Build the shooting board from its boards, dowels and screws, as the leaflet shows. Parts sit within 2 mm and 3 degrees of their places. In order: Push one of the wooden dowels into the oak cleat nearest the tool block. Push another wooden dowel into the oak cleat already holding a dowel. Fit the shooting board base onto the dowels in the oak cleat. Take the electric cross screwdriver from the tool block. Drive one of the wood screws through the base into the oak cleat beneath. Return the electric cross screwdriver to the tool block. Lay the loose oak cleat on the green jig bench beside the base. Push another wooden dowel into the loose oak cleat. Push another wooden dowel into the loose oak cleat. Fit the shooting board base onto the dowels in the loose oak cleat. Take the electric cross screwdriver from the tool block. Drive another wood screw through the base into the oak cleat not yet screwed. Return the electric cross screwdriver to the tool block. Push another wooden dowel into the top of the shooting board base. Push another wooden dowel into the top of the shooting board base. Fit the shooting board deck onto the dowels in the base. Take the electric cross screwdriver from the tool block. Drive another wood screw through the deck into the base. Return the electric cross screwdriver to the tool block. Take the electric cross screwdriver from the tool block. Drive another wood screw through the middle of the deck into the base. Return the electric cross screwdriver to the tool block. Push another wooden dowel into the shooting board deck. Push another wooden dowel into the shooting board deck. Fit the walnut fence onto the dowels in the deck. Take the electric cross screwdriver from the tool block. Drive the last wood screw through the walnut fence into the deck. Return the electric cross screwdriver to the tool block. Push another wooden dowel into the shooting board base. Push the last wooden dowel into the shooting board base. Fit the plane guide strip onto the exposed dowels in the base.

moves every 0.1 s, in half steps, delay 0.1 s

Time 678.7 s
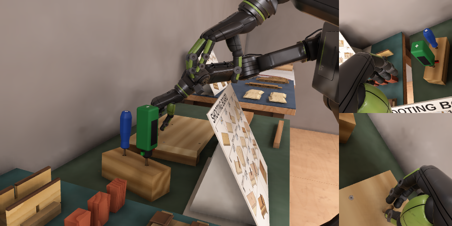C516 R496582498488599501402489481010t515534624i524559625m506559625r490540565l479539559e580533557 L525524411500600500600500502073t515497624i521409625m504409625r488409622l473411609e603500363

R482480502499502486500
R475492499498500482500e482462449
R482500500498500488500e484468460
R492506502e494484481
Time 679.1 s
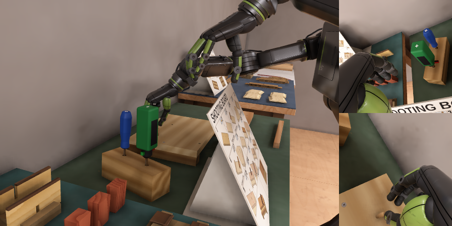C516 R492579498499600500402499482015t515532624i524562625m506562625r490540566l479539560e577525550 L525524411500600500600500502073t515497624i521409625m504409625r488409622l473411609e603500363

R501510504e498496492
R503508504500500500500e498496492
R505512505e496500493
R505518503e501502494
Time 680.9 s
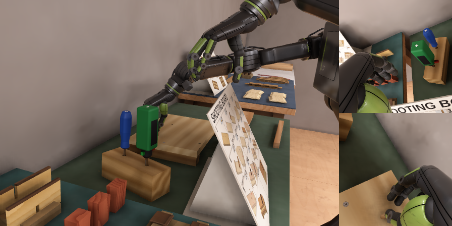C516 R492584498501600500402501482012t515535624i524562625m506562625r490540566l479539560e577525548 L525523411500600500600500502073t515497624i521409625m504409625r488409622l473411609e603500363

R560462525499500506500
R587466538499500506500t500501499
R603484545499500504500t500504499e533504606
R609498548499500504500e540508600
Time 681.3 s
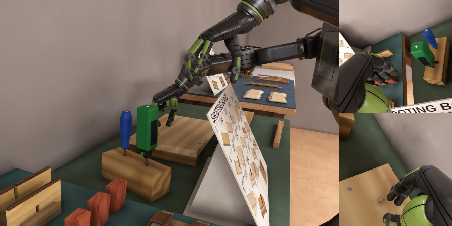C516 R502579502498600500402498482019t515528625i524562625m506562625r490540566l479539560e579525565 L524524411500600500600500502073t515497624i521409625m504409625r488409622l473411609e603500363

R609502548e546510591
R609504548500500502500e551512584
R609502548498500502500e556510579
R611502545498500502500e559512570
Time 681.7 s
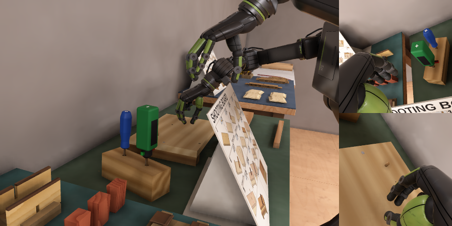C516 R525579513494600499402494482015t515532625i524562625m506562625r490540566l479539560e590527586 L525524411500600500600500502073t515497624i521409625m504409625r488409622l473411609e603500363

R612500539500500502500e557510562
R613500516501500504500e545514542
R615502492499500504500e530520519
R602502472
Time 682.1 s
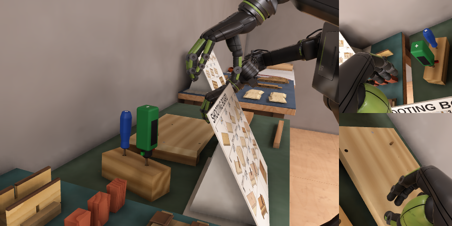C516 R552579520491600498402491482015t515532625i524562625m506562625r490540566l479539560e603531600 L525524411500600500600500502073t515497624i521409625m504409625r488409622l473411609e603500363

R591502464500500502500
R560512472
R530524486500500502500
R512522498
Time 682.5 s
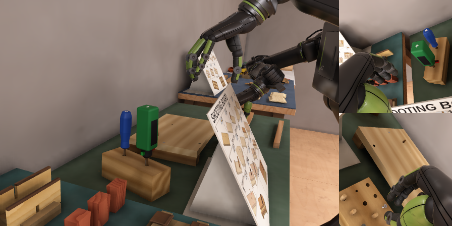C516 R567581514489599498402489483015t515532625i524562625m506562625r490540566l479539560e603537597 L525524411500600500600500502073t515497624i521409625m504409625r488409622l473411609e603500363

hold
R502500502
hold
hold
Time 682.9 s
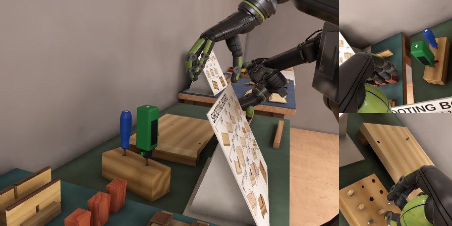C516 R568584513489599498402488483015t515532625i524562625m506562625r490540566l479539560e604539596 L525524411500600500600500502073t515497624i521409625m504409625r488409622l473411609e603500363

R500510500500498500500
R500526500t500504500i500497500m500497500
R500532502t500506500i500495500m500495500
R502530502t500506500i500495500m500495500e504508499
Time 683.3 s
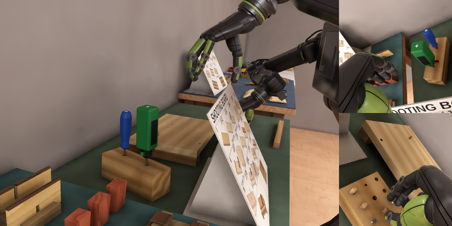C516 R568587513489599498402489482011t515534625i524560625m506560625r490540566l479539560e605540596 L525524411500600500600500502073t515497624i521409625m504409625r488409622l473411609e603500363

R502520502t500506500i500495500m500495500e500502498
R502504500500500500500t500506500i500495500m500495500e500500498
Ri500494500m500495500
Rt501504498i500498499m500499499
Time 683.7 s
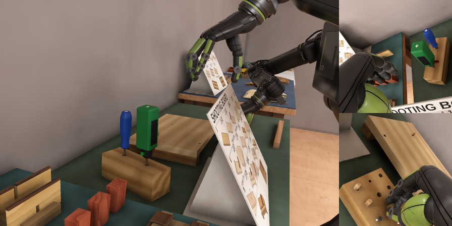C516 R568590513489599498402489482000t514539625i524555626m506554626r490540566l479539560e605541596 L525523411500600500600500502073t515497624i521409625m504409625r488409622l473411609e603500363

Rt501504498r500500498l500500498
hold
Rr500500498l500500498
hold
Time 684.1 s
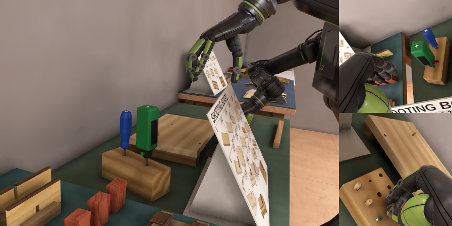C516 R568591513489599498402489482000t515540624i524555625m506555625r491540564l479539558e605541596 L525524411500600500600500502073t515497624i521409625m504409625r488409622l473411609e603500363

hold
hold
hold
hold
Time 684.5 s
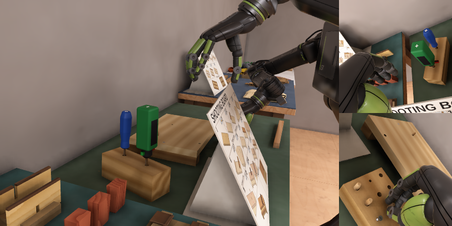C516 R568591513489599498402489482000t515540624i524555625m506555625r491540564l479539558e605541596 L525524411500600500600500502073t515497624i521409625m504409625r488409622l473411609e603500363

R500490502
R502478502
R502468502
R497462505
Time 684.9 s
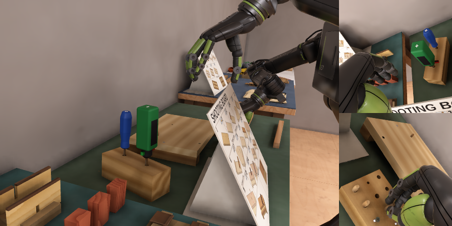C516 R568588513489599498402489482000t515540624i524555625m506555625r491540564l479539558e605540596 L525524411500600500600500502073t515497624i521409625m504409625r488409622l473411609e603500363

R469456520
R438452537e495450527
R409462544e495448525
R390476542498500502500e491458514
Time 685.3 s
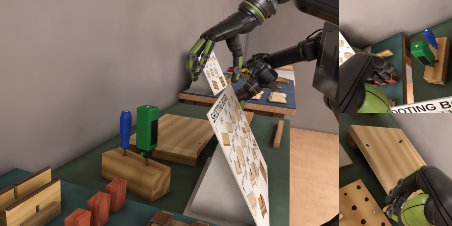C516 R559579518489599498402489482000t515540624i524555625m506555625r491540564l479539558e604534599 L525524411500600500600500502073t515497624i521409625m504409625r488409622l473411609e603500363

R381484540e486468503
R383484539498500502500e483474495
R383482539e477476488
R385484539499500504500e474480483
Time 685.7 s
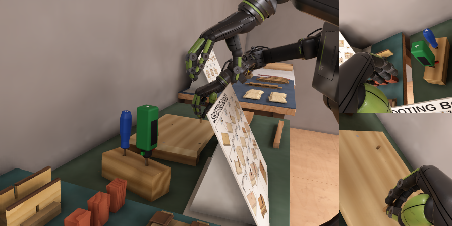C516 R533576526489599498402488482000t515540624i524555625m506555625r491540564l479539558e601526600 L525524411500600500600500502073t515497624i521409625m504409625r488409622l473411609e603500363

R395488537e471484475
R410494532e473488475
R443510521
R478526511
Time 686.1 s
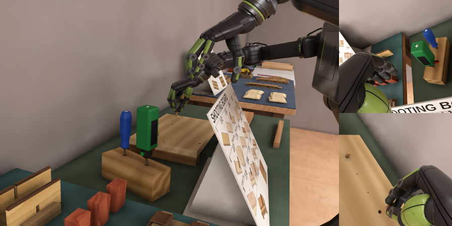C516 R511574533487599497403487482000t515540624i524555625m506555625r491540564l479539558e595522596 L525524411500600500600500502073t515497624i521409625m504409625r488409622l473411609e603500363

R498522502500500502500
hold
hold
hold
